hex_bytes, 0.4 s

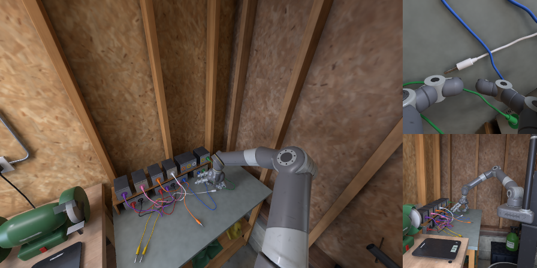R 88 789 647, -7 99 14, -95 -11 29, 16, tips 0 -21 158, 30 124 157, 0 18 160, -30 125 157. Base. Camera 847, 0 49 87, 100 0 0

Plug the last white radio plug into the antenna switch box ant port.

8AC8367D085677AE26E55800800800800800800800800800800800800800800800
